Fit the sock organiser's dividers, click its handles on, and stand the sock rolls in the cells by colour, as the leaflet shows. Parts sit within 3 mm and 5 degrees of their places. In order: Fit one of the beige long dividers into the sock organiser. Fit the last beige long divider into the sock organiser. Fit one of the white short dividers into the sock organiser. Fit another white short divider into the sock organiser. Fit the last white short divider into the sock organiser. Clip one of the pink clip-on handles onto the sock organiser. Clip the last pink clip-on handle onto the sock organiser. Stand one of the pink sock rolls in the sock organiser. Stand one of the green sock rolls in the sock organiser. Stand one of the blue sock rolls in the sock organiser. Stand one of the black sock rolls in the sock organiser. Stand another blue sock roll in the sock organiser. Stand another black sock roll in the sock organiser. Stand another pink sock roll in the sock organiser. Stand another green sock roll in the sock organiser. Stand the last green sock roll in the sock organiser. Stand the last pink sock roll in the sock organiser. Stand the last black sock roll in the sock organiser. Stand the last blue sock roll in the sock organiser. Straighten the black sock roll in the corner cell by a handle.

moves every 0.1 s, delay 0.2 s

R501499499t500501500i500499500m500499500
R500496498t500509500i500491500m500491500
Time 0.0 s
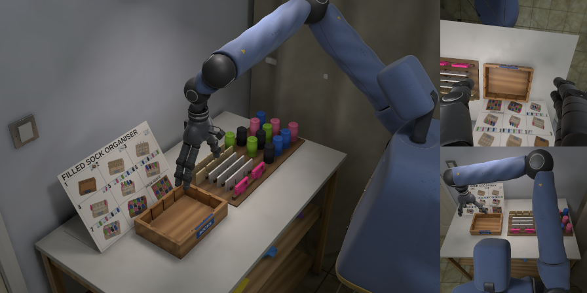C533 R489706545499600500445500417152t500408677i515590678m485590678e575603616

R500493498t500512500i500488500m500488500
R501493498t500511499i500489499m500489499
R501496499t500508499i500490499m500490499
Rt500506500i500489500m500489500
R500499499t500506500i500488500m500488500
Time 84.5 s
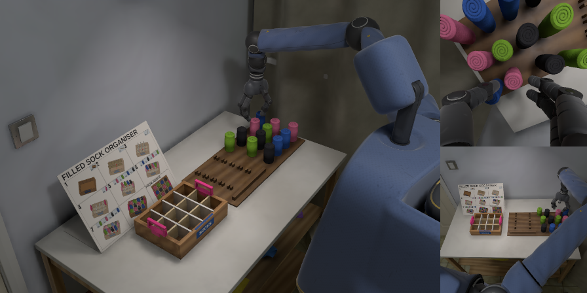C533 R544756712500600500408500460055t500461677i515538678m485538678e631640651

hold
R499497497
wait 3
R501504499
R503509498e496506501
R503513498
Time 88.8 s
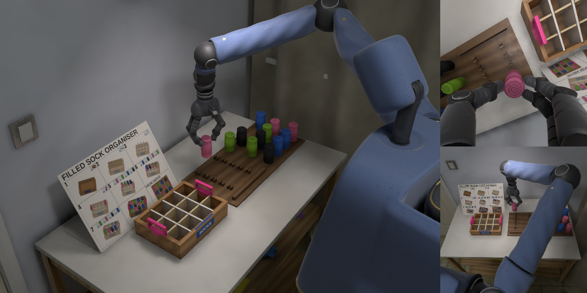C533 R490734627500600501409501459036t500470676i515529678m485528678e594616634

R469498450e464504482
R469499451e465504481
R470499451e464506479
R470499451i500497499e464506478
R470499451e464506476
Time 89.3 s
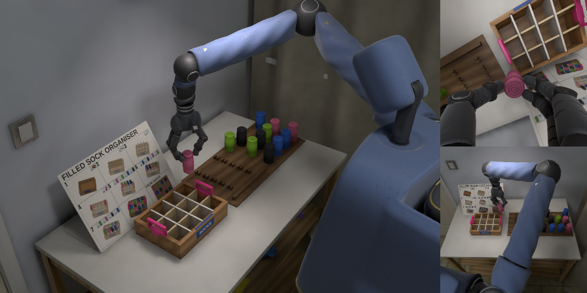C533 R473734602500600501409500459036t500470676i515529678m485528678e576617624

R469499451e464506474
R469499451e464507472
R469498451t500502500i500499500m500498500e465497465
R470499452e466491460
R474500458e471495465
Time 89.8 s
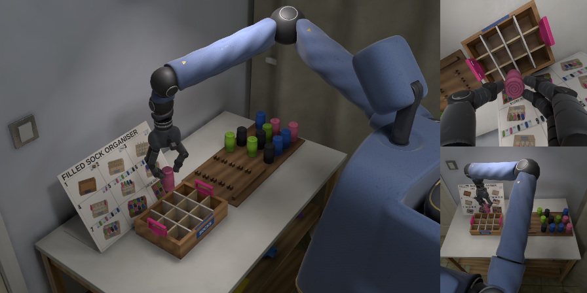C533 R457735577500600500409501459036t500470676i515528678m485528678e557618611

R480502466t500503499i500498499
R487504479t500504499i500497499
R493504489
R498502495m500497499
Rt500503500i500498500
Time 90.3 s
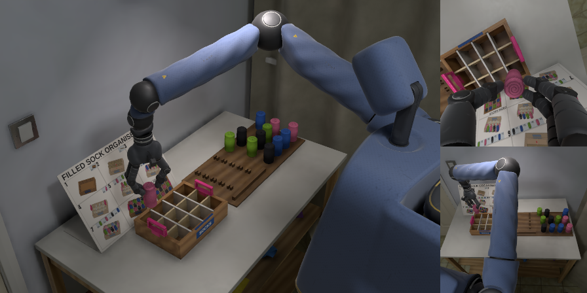C533 R445736558501600500409501459036t500470676i515529678m485528678e543617595

hold
Rm500498500
hold
hold
hold
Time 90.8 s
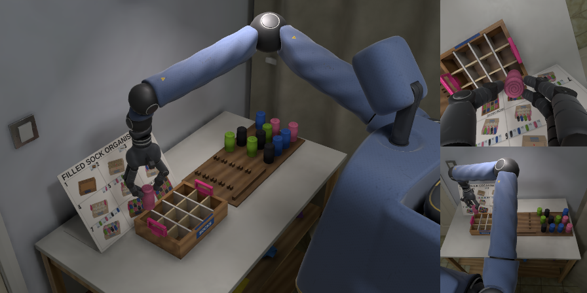C533 R444736557500600500409500459036t500470677i515529678m485528678e543617594

R500499499
hold
R501500500
hold
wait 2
R501506498
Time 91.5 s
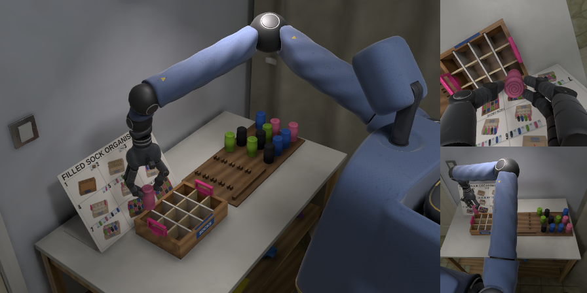C533 R445737557500600500409500459036t500470677i515529678m485528678e543618595

R502515498
R502524498500500501500
R502529498e495519505
R502533499e493521503
R501533498e492523502
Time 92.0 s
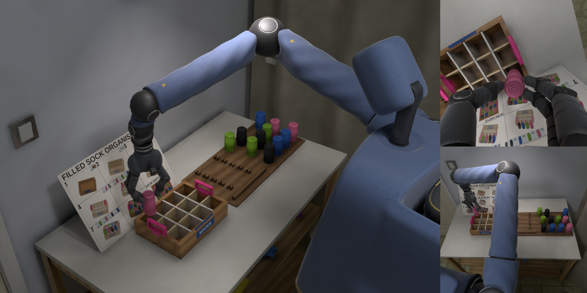C533 R445744557499600500409499459036t500470677i515529678m485528678e542622596

R501530499e493522502
R501525499
R500517499t500504498i500496499m500496499
R500510498
R500505499
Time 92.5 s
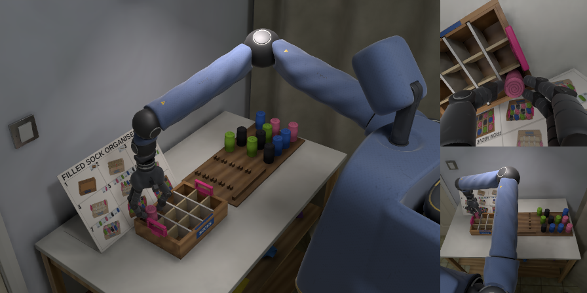C533 R445760557499600500409499459036t500470677i515529678m485528678e539631597

R501505499
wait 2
Rt500504500
hold
R500499499
hold
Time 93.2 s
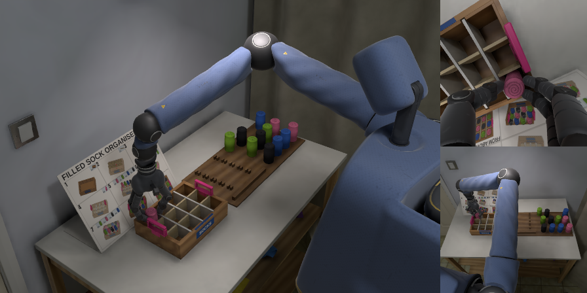C533 R445763557499600500409499459034t500470676i515528677m485527678e539634598

hold
hold
hold
R500499499
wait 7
Ri500498500
R500501499t500501500i500499500m500499500
R500503498t500499500i500501500m500501500
Rt500498500i500502500m500502500
Rt500497500i500503500m500503500
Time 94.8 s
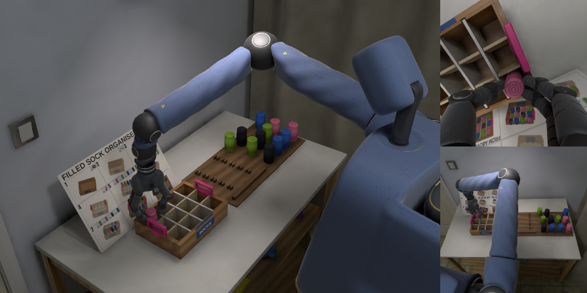C533 R445762557499600500409499459034t500471677i515528678m485527678e538634598

Rt500496500i500504500m500504500
Rt500491500i500508500m500509500
R501499499t500493500
Rt500496500
hold
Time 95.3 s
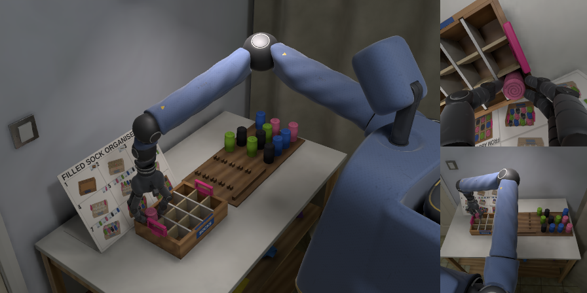C533 R445763557499600500409499459050t500463677i515535678m485535678e538634598

hold
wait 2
R500496499
R500493499
R500487499
R501481499
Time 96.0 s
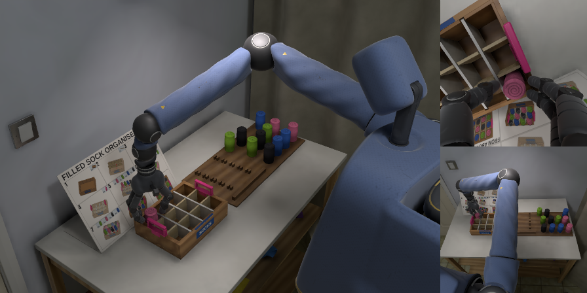C533 R445763557499600500409499459055t500461677i515538678m485538678e538634598

R505476507500499500500
R511474518500498500500
R519480532500496500500e522483518
R524489542500493500500e526486523
R527496547500490500500e529490526
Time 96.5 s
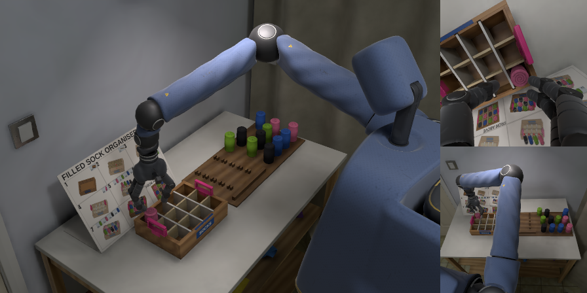C533 R448752562499600500410499457055t500461677i515538678m485538678e543628600

R527499548500488499500
R527499547500487499500
R527498547500488500500
R527498547500488500500e528493520
R528499547500488499500e527492517
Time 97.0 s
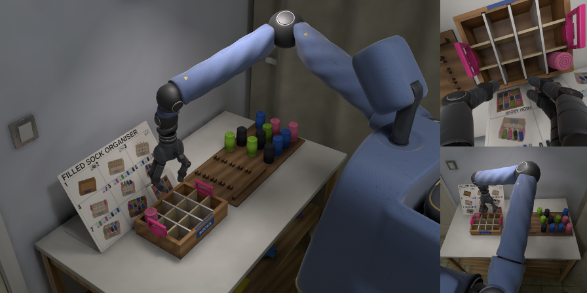C533 R462751587499600500420499440055t500461677i515538678m485538678e558622614

R527498546500487499500e526493516
R527499547501487500500e527496517
R527499548501488500500e526496515
R527499547500488500500
R526498547500488500500e527508519
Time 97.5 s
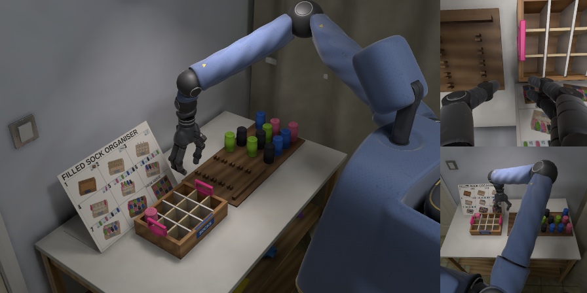C533 R476751612499600500436499424055t500461677i515538678m485538678e574617624

R527498547501488499500e527512520
R527499546501488499500e528519522
R526498547501488500500e527515519
R527500547500487500500e526513516
R526498546500487500500e524514515
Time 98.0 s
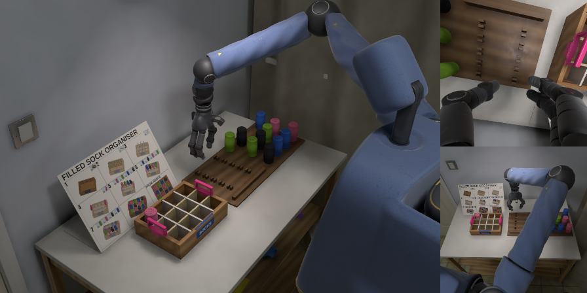C533 R490751638499600500454499411055t500461677i515538678m485538678e590620634

R527499546501488499500e522511512
R527498548501488500500e520511511
R526499547501488500500e520516512
R526500547501489500500
R524504541501493499500
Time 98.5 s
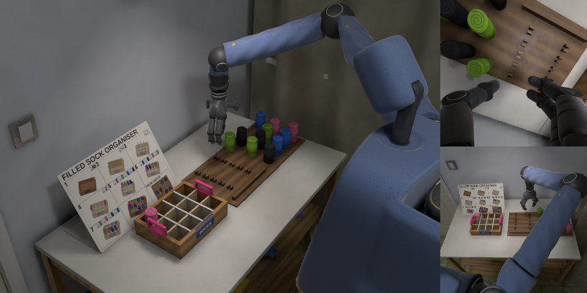C533 R505751664499600499476499403055t500461677i515538678m485538678e605625641

R519506534501496500500
R512507521501498500500
R507507511e500513504
R502504503e498512503
R501501500
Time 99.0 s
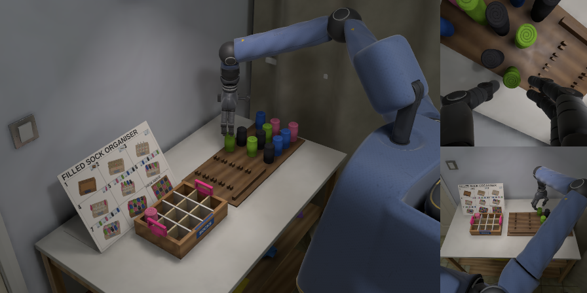C533 R514754682500600500486500401055t500461677i515538678m485538678e612630645

hold
hold
hold
hold
R499504499
R499510500
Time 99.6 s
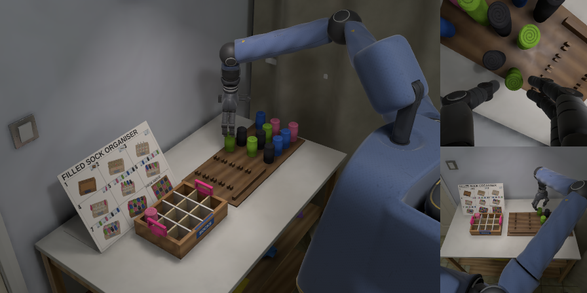C533 R515755682500600500486500401055t500461677i515538678m485538678e613632646

R499515500
R500515499t500504500i500496500m500496500
R500511498t500505500i500495500m500495500
R500505498t500505500m500495500
R500501498t500505500i500495500m500495500
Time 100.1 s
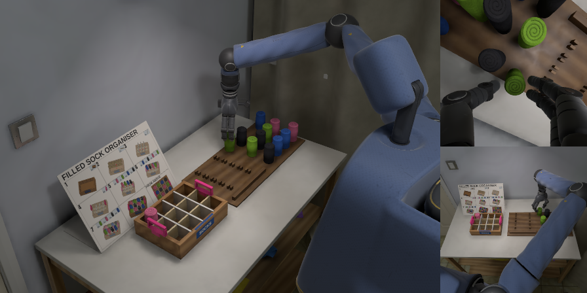C533 R515762683500600500486500401051t500462677i515536678m485536678e611635647

Rt500505500i500496500m500495500
R500499499t500505500i500496500m500495500
Rt500501500i500501500m500495500
Rt500501500i500499500m500499500
Rt500504498i500497499m500498499
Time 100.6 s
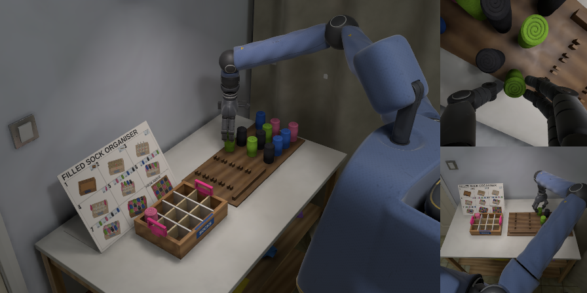C533 R515763683500600500486500401039t500469677i515531678m485530678e611637647

R500497499t500505498m500498499
R500489498t500504499i500498500
R499478496500499500500i500498500
R496464491500498500500i500497500
R492457484500497500500e495477492
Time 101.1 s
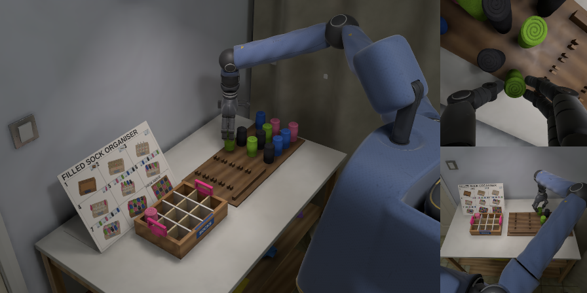C533 R515761683500600500486500401038t500470676i515531678m485529678e611636647

R486456474500495499500m500497499
R482462464500493499500
R477470457500491500500
R476478454499491500500t500504499
R475485452499491499500i500497499e477489489
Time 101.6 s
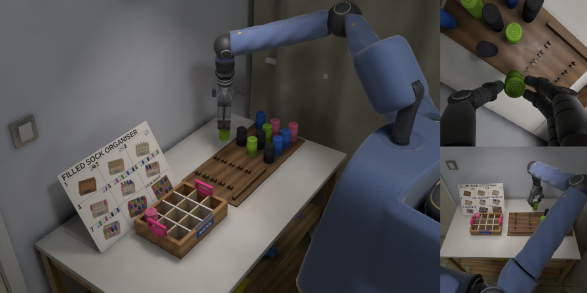C533 R507740668499600501496501400037t500470676i515530678m485529678e610622642

R474488451499491499500e475490488
R473491449500491500500t500503500m500498500e475494489
R474495449500492500500i500498500e474498489
R474497449500492500500e473500489
R474498450499491500500t500504499m500497499e472500488
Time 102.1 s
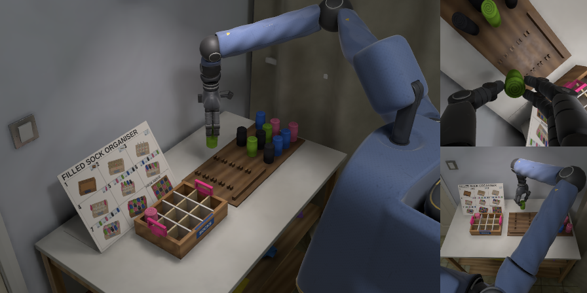C533 R495735645500600501511501401037t500470677i515530678m485529678e601617637

R474499450499491500500e471500487
R473499450499491500500i500496499m500496499e470500485
R473499449500491500500
R474499450500491500500
R474498449499491501500
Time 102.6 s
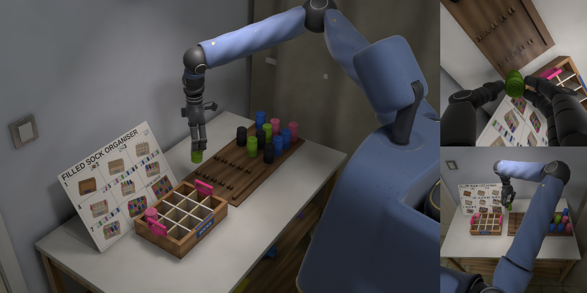C533 R481735620500600500527500404036t500471677i515530678m485529678e586615630

R474498450499492501500e469501481
R474498450500492500500
R473498449500491500500
R473499449500491501500
R474500451500493501500e468502474
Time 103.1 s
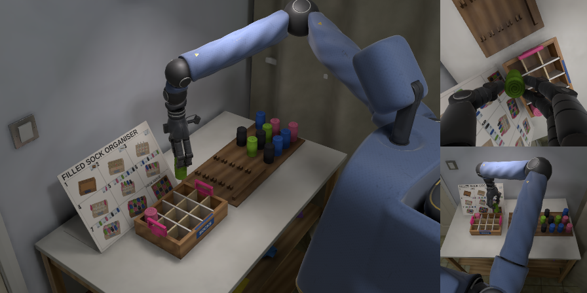C533 R467735594501600500541500409036t500471677i515529678m485528678e570614619

R477501456500495500500
R481502464500497500500
R488503476
R494503486
R498502493
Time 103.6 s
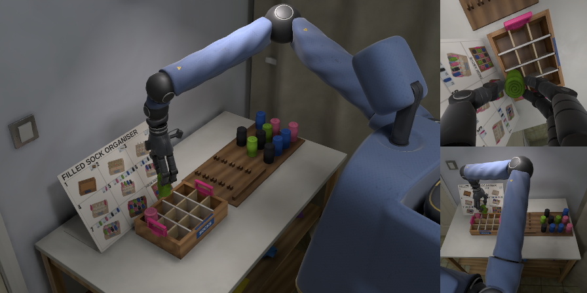C533 R455736572500600500550500413035t500471677i515529678m485528678e554615606

hold
hold
hold
R500499499
hold
Ri500498499m500498500
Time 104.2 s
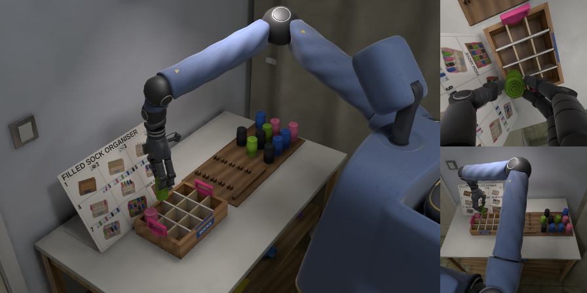C533 R454737570500600500550500413035t500471677i515529678m485528678e552616605

hold
hold
R499506498
R498514498500500499500
R497524498
R497529498500500498500
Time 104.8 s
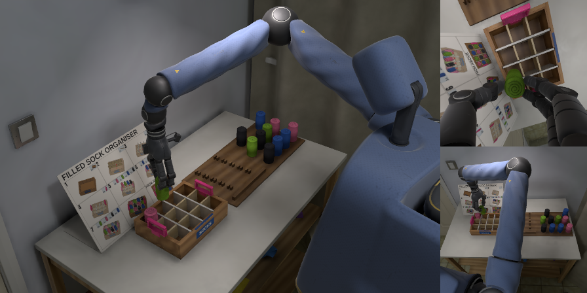C533 R454738570500600500550500413035t500471677i515529678m485528678e552617605

R499533498
R500532498e491521500
R501529499e493518501
R501524499
R500516499
